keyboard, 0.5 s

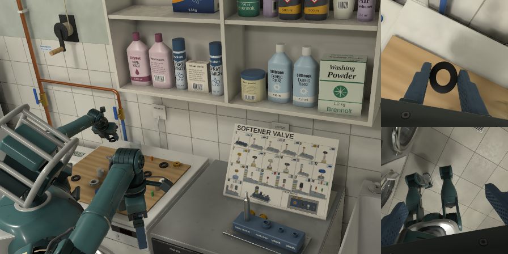R -196 747 911, 0 100 0, 20 0 -98, 110. L -470 990 1910, 14 82 55, 97 0 -26, 38. Base. Camera 1092, -4 45 89, 100 9 0

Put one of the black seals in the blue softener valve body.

L> d78 r36 s83 e8 x3
